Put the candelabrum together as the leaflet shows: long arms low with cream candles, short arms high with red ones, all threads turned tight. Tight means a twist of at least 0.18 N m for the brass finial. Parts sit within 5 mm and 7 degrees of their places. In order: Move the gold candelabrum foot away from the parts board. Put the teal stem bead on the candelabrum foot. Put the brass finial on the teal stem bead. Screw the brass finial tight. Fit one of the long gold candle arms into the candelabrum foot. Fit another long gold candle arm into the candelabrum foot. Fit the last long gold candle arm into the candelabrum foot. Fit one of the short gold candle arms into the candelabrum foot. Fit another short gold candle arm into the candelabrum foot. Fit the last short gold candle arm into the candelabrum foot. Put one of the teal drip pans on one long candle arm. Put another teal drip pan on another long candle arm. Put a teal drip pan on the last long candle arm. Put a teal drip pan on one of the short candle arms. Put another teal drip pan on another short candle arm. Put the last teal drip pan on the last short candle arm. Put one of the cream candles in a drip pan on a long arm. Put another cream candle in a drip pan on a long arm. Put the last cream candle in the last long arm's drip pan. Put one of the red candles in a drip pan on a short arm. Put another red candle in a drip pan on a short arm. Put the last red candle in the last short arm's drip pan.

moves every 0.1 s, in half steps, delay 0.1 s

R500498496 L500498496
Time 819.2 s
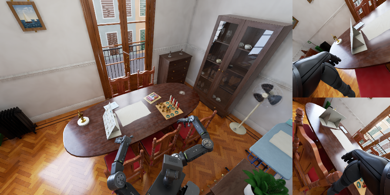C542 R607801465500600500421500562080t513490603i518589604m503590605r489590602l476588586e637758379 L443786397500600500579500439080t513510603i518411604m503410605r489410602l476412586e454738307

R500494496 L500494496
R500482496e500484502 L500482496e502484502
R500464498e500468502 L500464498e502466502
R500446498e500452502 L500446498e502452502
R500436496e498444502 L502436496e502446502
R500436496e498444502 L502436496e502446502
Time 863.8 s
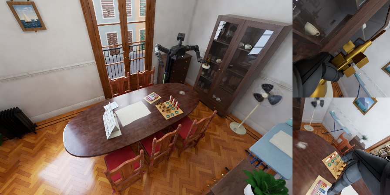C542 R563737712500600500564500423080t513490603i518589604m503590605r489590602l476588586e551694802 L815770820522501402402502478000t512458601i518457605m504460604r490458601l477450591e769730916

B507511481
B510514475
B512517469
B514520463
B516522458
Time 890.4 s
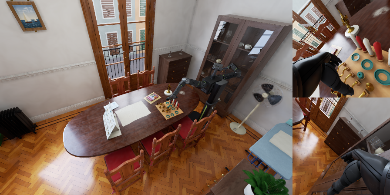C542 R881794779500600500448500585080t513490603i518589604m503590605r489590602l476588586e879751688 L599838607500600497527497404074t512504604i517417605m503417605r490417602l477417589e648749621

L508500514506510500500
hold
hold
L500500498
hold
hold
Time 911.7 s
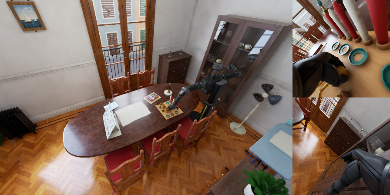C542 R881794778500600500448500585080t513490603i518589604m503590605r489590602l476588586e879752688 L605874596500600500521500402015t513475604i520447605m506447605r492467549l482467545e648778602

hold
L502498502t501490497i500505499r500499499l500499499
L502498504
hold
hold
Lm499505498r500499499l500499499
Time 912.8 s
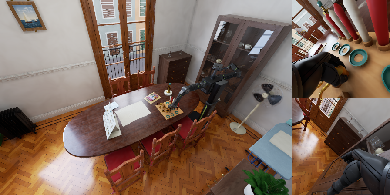C542 R881794778500600500448500585080t513490603i518589604m503590605r489590602l476588586e879752688 L605872596500600500521500402015t513474604i521447605m505447605r492465547l481465543e647776604

L502424512
L503406532500498500500t501489497i498507498m500506498r500499500
L504396556500496500500t501488497e496400568
L507404586500494500500t502486496i498508498m500507498
L509418606500492500500
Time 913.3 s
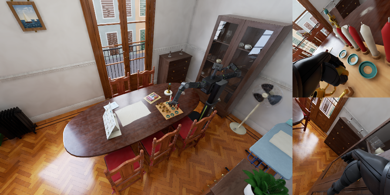C542 R881794778500600500448500586080t513490603i518589604m503590605r489590602l476588586e879751688 L606854604499600500523500403014t513474604i520447605m505447605r491464547l481465543e646758617

L510430620502492498500m500507497
L510436624502492498500
L512440626502492498500
L512442628500492498500
L512442628500492500500e538432573
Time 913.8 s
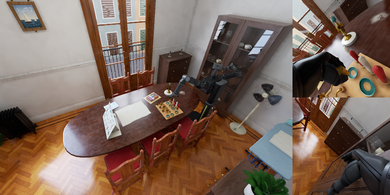C542 R881794779500600500448500585080t513490603i518589604m503590605r489590602l476588586e879751688 L608841630499600500529500404014t513474604i519447606m505448605r491464547l481465543e651741634

L510440626502492500500t500486495m500506497
L510440626502492500500
L510440624502492498500
L510442624500492498500
L510442624500492500500e554460572
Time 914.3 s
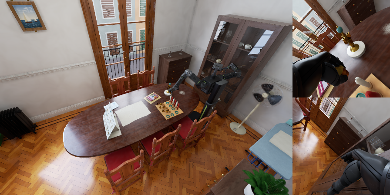C542 R881795779500600500448500585080t513490603i518589604m503590605r489590602l476588586e879751688 L610828657500600499535500406014t513474604i519447606m505448605r491464547l481465543e660729650

L510442626502494500500e558466568
L510440624502492500500e560472568
L510440624502492500500e560478570
L510440624502492500500
L510442624502492500500
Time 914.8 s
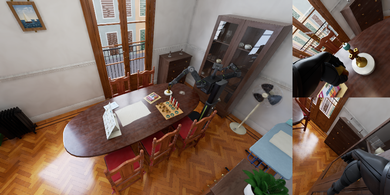C542 R881795779500600500448500586080t513490603i518589604m503590605r489590602l476588586e879751688 L612816684499600499541500409014t513474604i519447606m505448605r491464547l481465543e673723665

L510444622502492500500
L508452618502492500500
L509466606502492500500
L505492576t500487496e521514537
L505516542e501514518
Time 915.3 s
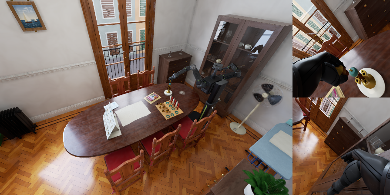C542 R881795779500600500448500585080t513490603i518589604m503590605r489590602l476588586e879751688 L614808708500600500546500411014t512474604i519447606m505448605r491464547l481465543e684724679

L500520514e492510506
Le494506502
L500504498500500500500
hold
hold
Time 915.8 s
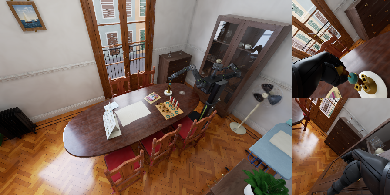C542 R881795779500600500448500585080t513490603i518589604m503590605r489590602l476588586e879752688 L614810710500600500546500411014t512474604i519447606m505447605r491464547l481465543e683725680

hold
L498498496
hold
L496498492
hold
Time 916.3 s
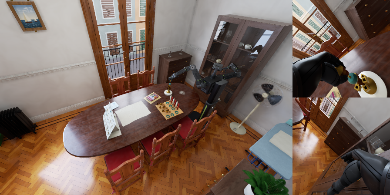C542 R881795779500600500448500585080t513490603i518589604m503590605r489590602l476588586e879751688 L614810710500600500546500411014t512474604i519447606m505447605r491464547l481465543e683726680

hold
hold
L500508494506500502500
L500518492510500504500
L500518492
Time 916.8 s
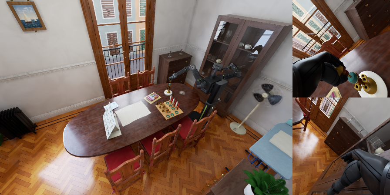C542 R881795779500600500448500585080t513490603i518589604m503590605r489590602l476588586e879752688 L614812709498600502546503411014t512474604i519447606m505447605r491464547l481465543e682725679

L500510494506500504500
L500504496502500502500
L500504498
L500508498e492502496
L500510498
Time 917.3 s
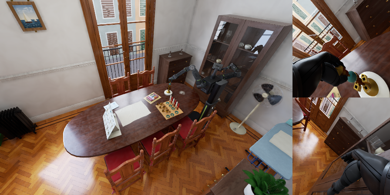C542 R881795779500600500448500585080t513490603i518589604m503590605r489590602l476588586e879751688 L614814709497600504546505411014t512474604i519447606m505447605r491464547l481465543e680725677

L500508496
hold
Lt502487496i499509497
hold
hold
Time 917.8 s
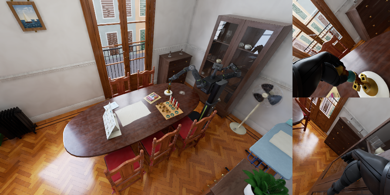C542 R881795779500600500448500585080t513490603i518589604m503590605r489590602l476588586e879751688 L614815709497600504546505411014t512474604i520447605m505448605r491464547l481465543e679725677

hold
hold
L500500498
hold
hold
L500498498
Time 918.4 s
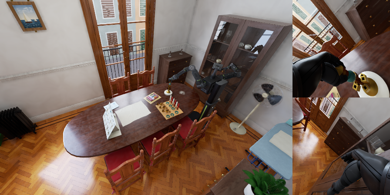C542 R881795779500600500448500585080t513490603i518589604m503590605r489590602l476588586e879751688 L614815709497600504546505411014t513474604i520447605m505448605r491464547l481465543e679725677

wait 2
L500504498
L500508498
L500510496
L500510496
hold
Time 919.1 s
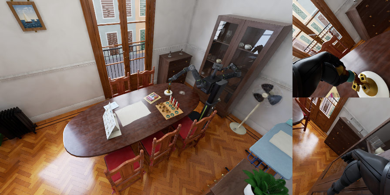C542 R881795779500600500448500585080t513490603i518589604m503590605r489590602l476588586e879751688 L614817709497600504546505411014t512474604i520447605m505447605r491464547l481465543e679726677

hold
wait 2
L500502496500514500500
L500502498500530500500
L500502498500552500500
L500500498500570500500
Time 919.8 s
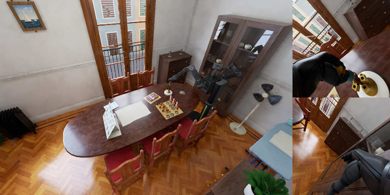C542 R881795779500600500448500585080t513490603i518589604m503590605r489590602l476588586e879751688 L614817709497600504537505407014t512474604i520447605m505448605r491464547l481465543e676727676

L500500498500578500500
L500500496500578498500e454540498
L500500496500564498500
L500500496500548500500
L502500496502528500500
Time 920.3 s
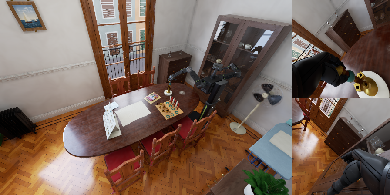C542 R881795779500600500448500585080t513490603i518589604m503590605r489590602l476588586e879751688 L614817709500600505487505401014t513474604i520447605m505448604r491464547l481465543e668734675

hold
hold
hold
hold
Lt501493498i500504498m500503499
Lt501500500i500500501m500501500
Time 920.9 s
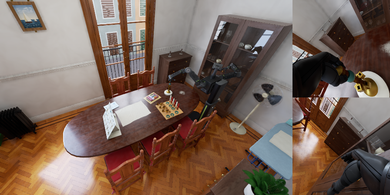C542 R881795779500600500448500585080t513490603i518589604m503590605r489590602l476588586e879751688 L614817709501600506478506403016t512475604i520446606m505447605r491464547l481465543e667735675

Lt500501500i500499500m500499500
Lt500501500i500498500m500498500
L500500498t500502500m500498500
Lt500503500i500497500m500497500
Lt500509500i500492500m500491500r500502502l501502502
Li500492500r500502503l500501502
Li500494500r500502506l500501503
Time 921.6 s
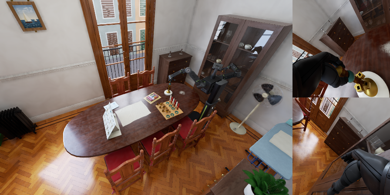C542 R881795779500600500448500585080t513490603i518589604m503590605r489590602l476588586e879751688 L614817709501600506478506403029t512482604i520440605m505440605r491465548l482466544e667735675

Ll500501502
Ll501502503
Lr500500502l501501503
L500500498496494500500r500500502l501501502
L500500498492482502500
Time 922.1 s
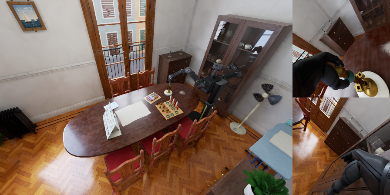C542 R881795779500600500448500585080t513490603i518589604m503590605r489590602l476588586e879751688 L614817709500600505479505402037t512486604i520436605m505436605r492466555l482468548e667735675

L500498500486466502500l500500501
L502496502478448501500
L500496502470430499500
L500496502464412495500l500499501e576510575
L498496504460402489500e566514564
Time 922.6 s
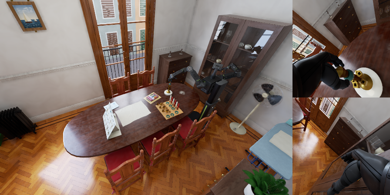C542 R881795779500600500448500585080t513490603i518589604m503590605r489590602l476588586e879751688 L614816709503599488518488402037t512486604i520436605m505436605r492466555l482467549e678734685

L496496504460396485500e546518550
L494496502469390481500e527516531
L492498498477384483500e515510517
L492498494486376488500e510506510
L494498494494370494500e514500508
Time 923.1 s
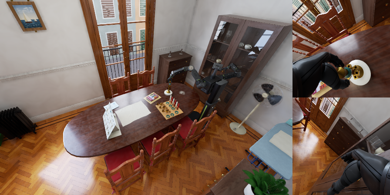C542 R881795779500600500448500585080t513490603i518589604m503590605r489590602l476588586e879751688 L614816709531593480578463450037t512486604i520436605m505436605r492466555l482467550e684736692

L496498492498364498500e516500511
L498498492500360500500e514504510
L500500492500360502500e510506510
L500500492500358502500e504506506
L502500492500358502500e494504500
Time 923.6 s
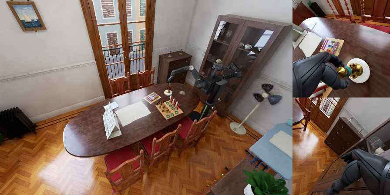C542 R881795779500600500448500585080t513490603i518589604m503590605r489590602l476588586e879751688 L614816709534593516584462539037t512486604i520436605m505436605r492466555l482467550e686737693

L502500492500358502500e482504493
L504500492500360500500e472502485
L504498492500360500500e470508487
L504498494500362500500e472516493
L504500496500370500500e478524503
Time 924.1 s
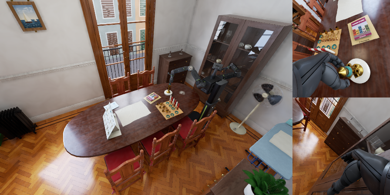C542 R881795779500600500448500585080t513490603i518589604m503590605r489590602l476588586e879751688 L614816709504593537510462592037t512486604i520436605m505436605r492466555l482467550e682738691

L504500498500384500500
L504500498500402500500
L504500498500424500500
L502500498500446500500
L500500498500466500500
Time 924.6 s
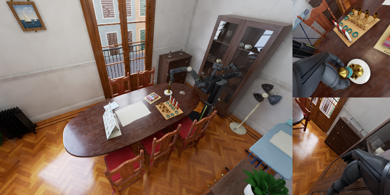C542 R881795779500600500448500585080t513490603i518589604m503590605r489590602l476588586e879751688 L614816709479593531450462578037t512486604i520436605m505436605r492466555l482467550e680743694

L500500498
hold
hold
Lt501495500i500505500m500505500
hold
Li500506500m500505500
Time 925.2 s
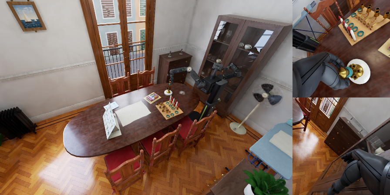C542 R881795779500600500448500585080t513490603i518589604m503590605r489590602l476588586e879751688 L614816709477593529444463574032t512484604i520439606m505439605r492466555l482467550e680744694

Lt500496500i500506500m500505500
Lt500501500i500506500m500505500
Li500506500m500505500
Li500501500m500505500
Lm500505500
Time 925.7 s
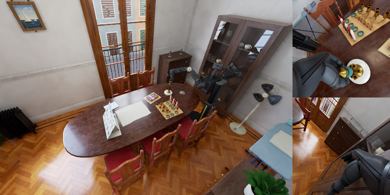C542 R881795779500600500448500585080t513490603i518589604m503590605r489590602l476588586e879751688 L614816709477593529444463574024t513483604i520446606m505446605r492466555l482467550e680744694

Lt500499500i500503499m501500500
Lt500493499i499506498m500503498l500500499
Lt501487498i499509498m500505497r500500498l500500498
Lt501484497i498510498m500508497l501500498
L498500498500506500500t501486497r500500497l501500498
L498500496500518500500t501489497i499508497m500507497l501500498e498494496
L496500496500536500500t501487497i499509497m499508497r500500498
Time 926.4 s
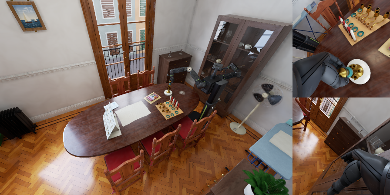C542 R881795779500600500448500585080t513490603i518589604m503590605r489590602l476588586e879751688 L615816709478593529445463575021t513481604i520447606m506447606r492466553l482467548e680744694

L496500496502556500500t501486497r500500498l500500498e498478486
L494500496502580500500t501488497m500507497r500500498
L494500498502600500500t501486497r500500498l500500498e507470484
L492500498500618500500t501488497r500500498
L492500500500628500500t501486497r500499498l500499498
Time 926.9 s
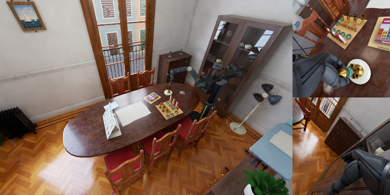C542 R881795779500600500448500585080t513490603i518589604m503590605r489590602l476588586e879751688 L614816709495593537489463592021t513481604i521447606m505447605r492467550l482467545e681739691

L492500502500636500500
L494500504500638500500r500499499
L496500504500640500500r500499499l500499499e510478488
L496500506500640500500e508482490
L498500506500640500500e502486490
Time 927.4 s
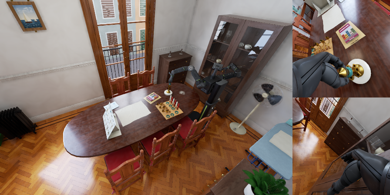C542 R881795779500600500448500585080t513490603i518589604m503590605r489590602l476588586e879751689 L614816709529593523571463560021t513480604i521447606m505446605r492465548l482465543e683734688

L500500506502638500500e494488486
L502500506502638498500i498510497m499508497r499499499e489490482
L504500506502638498500e481494479
L506500506500640498500e479498481
L508500504500640498500e476504485
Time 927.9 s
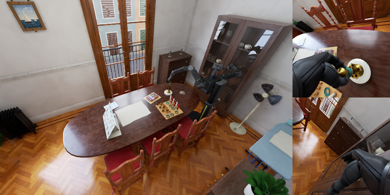C542 R881795779500600500448500585080t513490603i518589604m503590605r489590602l476588586e879751688 L614816709535593487588463471021t512480604i521447606m504446605r491464547l482465543e680732685

L508500502500640498500e478512493
L510500500502640498500e480520503
L510500500502640498500e484528513
L510500498500640498500e483532517
L510502496500640498500e480530509
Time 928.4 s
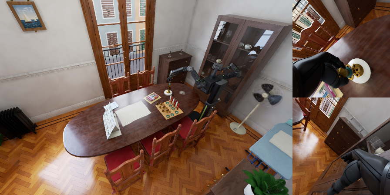C542 R881795779500600500448500586080t513490603i518589604m503590605r489590602l476588586e879751688 L614816710507593463521462410021t512480604i520447606m504446605r491464547l482465543e677735686

L510500494500640496500e472522495
L508500492498636496500
L506500492498628498500e482520499
L506500490498614498500
L504500492500596498500t503489497i498508497m501506498r500499500
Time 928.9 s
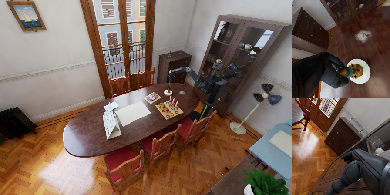C542 R881795779500600500448500585080t513490603i518589604m503590605r489590602l476588586e879751688 L614816710474593473436462433021t512480604i520447606m504447605r491464547l482465543e673739685

L502500492500574498500t503490498
L502500492500554500500t503488497
L500500492498534500500t502486497
L500500494t502485497i499509498m500506498
hold
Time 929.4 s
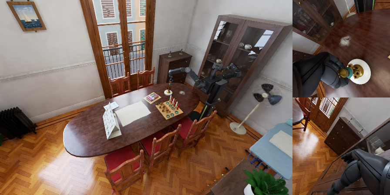C542 R881795779500600500448500585080t513490603i518589604m503590605r489590602l476588586e879751688 L614816710465593487413463468021t513481604i520448605m505447605r491464547l482465543e672740685

Li499509497
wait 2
Lt501492499i499504499m500503499
Lt500499500i500500501m500500501
Lt500501500i500499500m500499500
Lt500501500i500499500m500498500
Lt501502500i500498500m500497500
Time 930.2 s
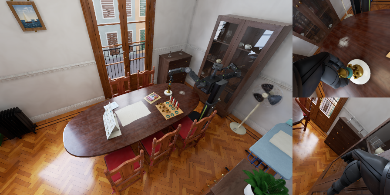C542 R881795779500600500448500585080t513490603i518589604m503590605r489590602l476588586e879751688 L615816709465593487412463470024t512483605i520446606m505446606r491464547l482465543e672741685

Lt501503500i500497500m500497500
Lt500506500i500489500m500490500r500502502l500501503
Lt500503500m500492500r500501502
Lt500500499i500494500r500502505l501502505
Lt500498500l500500503
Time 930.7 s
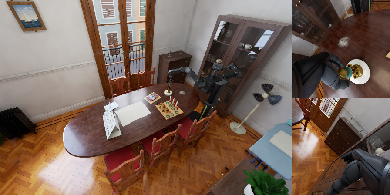C542 R881795779500600500448500585080t513490603i518589604m503590605r489590602l476588586e879751688 L614816709465593487412462470038t513487605i520436606m505436606r491465550l482466546e672741685

Li500500499l500500502
Lr500500502l500500501
L500500498502494500500l500500501
L498500498502482500500r500500502
L498498498502462500500l501500501
L498498500500442500500r500500502e504496500
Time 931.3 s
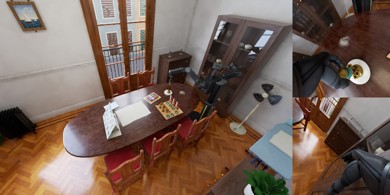C542 R881795779500600500448500585080t513490603i518589604m503590605r489590602l476588586e879751688 L614816709466593485414463464037t513486605i520436605m505436606r491466554l481466549e672740686

L498500500500420500500
L496500500500400500500
L494500500502382500500l500501501e520492511
L494498500502372502500
L492498500502364502500e531494521
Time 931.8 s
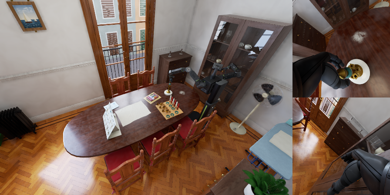C542 R881795779500600500448500585080t513490603i518589604m503590605r489590602l476588586e879751688 L614816709482593467455462419037t513485605i520436605m505436606r491466555l482467550e675739687

L492498498502362502500e535498525
L492498496502360500500e530490515
L492498496502360500500e524480501
L494498494502360500500e520474493
L494500494502360500500e520478495
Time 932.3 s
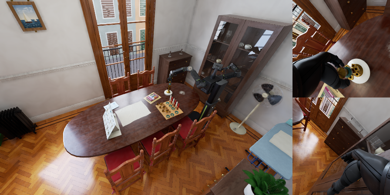C542 R881795779500600500448500585080t513490603i518589604m503590605r489590602l476588586e879751688 L614816709518593467546463419037t513485605i520436605m505436606r491466556l482467550e681736689

L494498492502360502500e522484503
L496500492500362502500e522494511
L498498492500362502500e522500515
L498500492500360500500e518506515
L500500492502360500500e510510514
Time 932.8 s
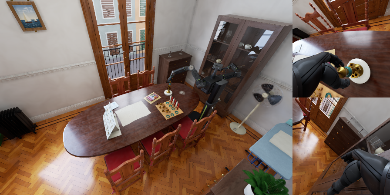C542 R881795779500600500448500585080t513490603i518589604m503590605r489590602l476588586e879751688 L614816709537593499593463496037t513485605i520436605m505436606r491466556l482467550e685735691

L500500492502360500500e502510508
L502500490500360500500e492508502
L502500492500358500500e482506493
L502498492500358500500e476508491
L504498494500358500500e476516497
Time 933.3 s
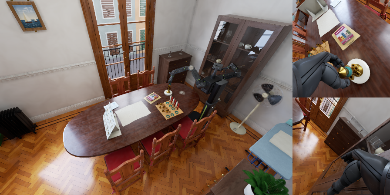C542 R881795779500600500448500585080t513490603i518589604m503590605r489590602l476588586e879751688 L614816709520593532551462577037t513485605i520436605m505436606r491466556l482467550e683736691

L504500494500364500500e480524505
L504500496500370500500
L504500498500386500500e486530512
L504500498500404500500
L504500498500424498500
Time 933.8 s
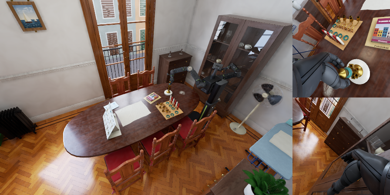C542 R881795779500600500448500585080t513490603i518589604m503590605r489590602l476588586e879752688 L614816709486593535468462587037t513485605i520436605m505436606r491466556l482467550e680741693

L502500498502446498500
L500500498502466500500e492506500
hold
L500498498500494500500
hold
